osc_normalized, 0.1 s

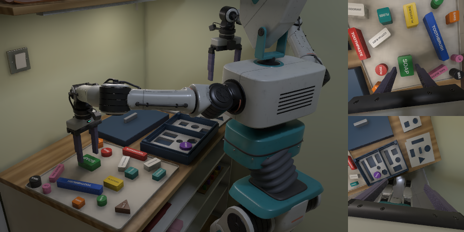R 368 -61 1094, 0 0 -100, 0 -100 0, 128. L 406 557 854, 0 0 -100, -42 91 0, 66. Base. Camera -663 836 1523, 77 -48 -42, -52 -85 2

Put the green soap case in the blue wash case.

[0.000, 0.000, 0.000, 0.000, 0.000, 0.000, -1.00, 0.000, 0.000, 0.000, 0.000, 0.000, 0.000, -0.03, 0.000, 0.000, 0.000]
